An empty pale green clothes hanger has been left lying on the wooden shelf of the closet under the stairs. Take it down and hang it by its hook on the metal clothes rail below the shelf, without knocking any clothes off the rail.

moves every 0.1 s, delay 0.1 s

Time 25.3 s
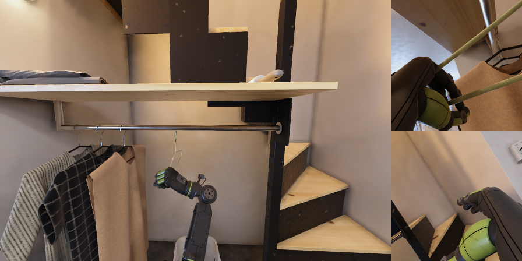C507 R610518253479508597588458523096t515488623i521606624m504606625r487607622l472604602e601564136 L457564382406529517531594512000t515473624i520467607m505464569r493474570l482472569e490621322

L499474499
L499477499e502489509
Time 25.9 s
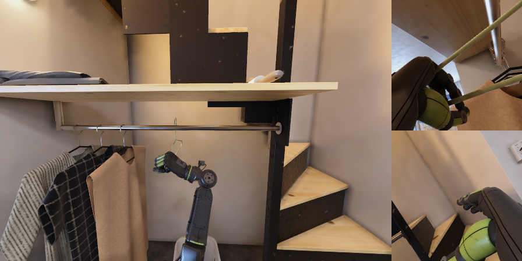C507 R610518253479508597588458523096t515488623i521606624m504606625r487607622l472604602e600564136 L457550382406529518531594513000t515473624i520467607m505464569r493474570l482472569e492615327

L498497487e500505496
L498503487e500507494
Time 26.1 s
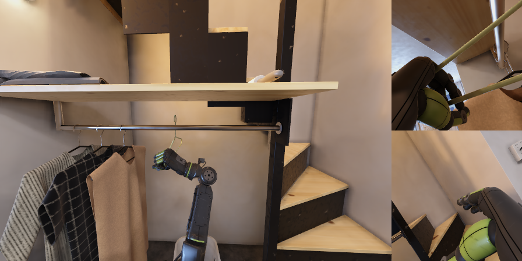C507 R610518253479508597588458523096t515488623i521606624m504606625r487607622l472604602e600564136 L457547380406529518531594513000t515473624i520467607m505464569r493474570l482472569e493614327

L499505489e499508494
L499507491
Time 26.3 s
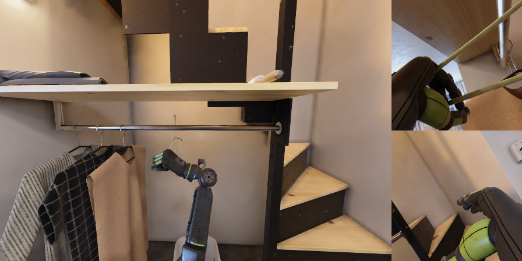C507 R610518253479508597588458523096t515488623i521606624m504606625r487607622l472604602e600564136 L457548378406529518531594513000t515473624i520467607m505464569r493474570l482472569e493616326

L499507491
L498507491
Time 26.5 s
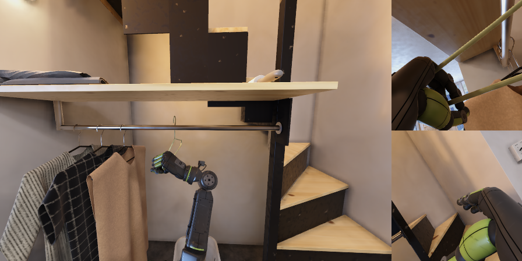C507 R610518253479508597588458523096t515488623i521606624m504606625r487607622l472604602e600564136 L457550375406529518531594513000t515473624i520467607m505464569r493474570l482472569e492619324

L498507491
L498508491
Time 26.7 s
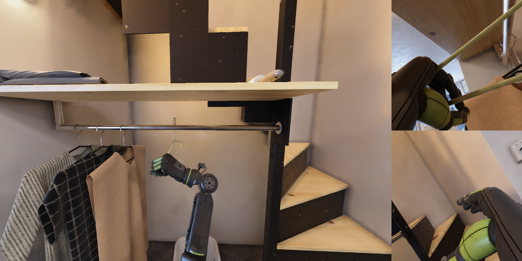C507 R610518253479508597588458523096t515488623i521606624m504606625r487607622l472604602e600564136 L457552373406529518531594513000t515473624i520467607m505464569r493474570l482472569e492621322

L498509492
L499510495
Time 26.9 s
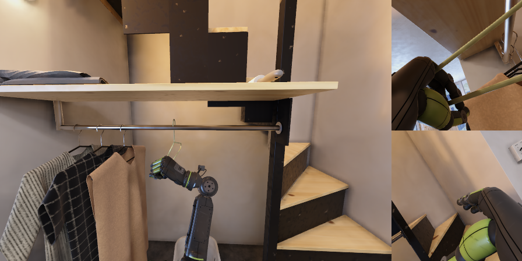C507 R610518253479508597588458523096t515488623i521606624m504606625r487607622l472604602e600564136 L457554371406529518531594513000t515473624i520467607m505464569r493474570l482472569e491623320

L499510497
L499511498
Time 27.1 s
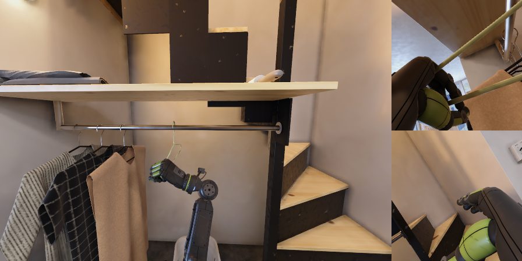C507 R610518253479508597588458523096t515488623i521606624m504606625r487607622l472604602e600564136 L457556371406529518531594513000t515473624i520467607m505464569r493474570l482472569e491624319

L499510499
L499506500
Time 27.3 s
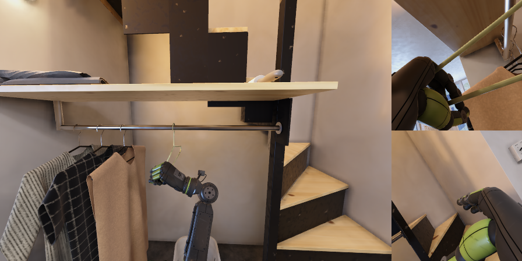C507 R610518253479508597588458523096t515488623i521606624m504606625r487607622l472604602e600564136 L457559370406529518531594513000t515473624i520467607m505464569r493474570l482472569e490626318

L498502499
hold
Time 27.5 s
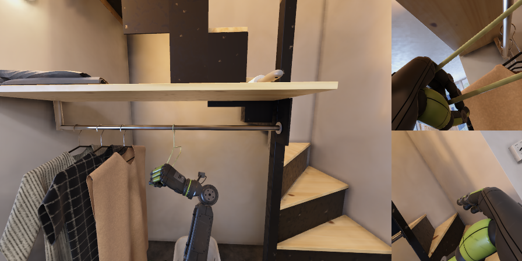C507 R610518253479508597588458523096t515488623i521606624m504606625r487607622l472604602e600564136 L457559370406529518531594513000t515472624i520467607m505464569r493474570l482472569e490626317

hold
Lt497508501i500497504m500501506r498497511l501496509
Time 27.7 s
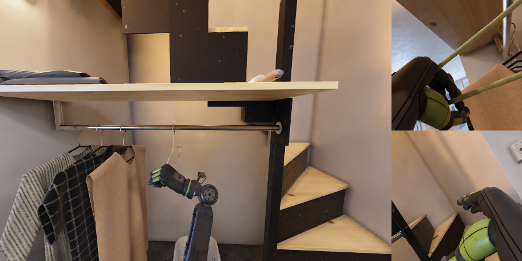C507 R610518253479508597588458523096t515488623i521606624m504606625r487607622l472604602e600564136 L457559370406529517532594513000t515472624i520467607m505464569r493474570l482472569e490626317

Lt496514503i500488509m500498509
L499500499t496511503m500498510r498497511l499496509
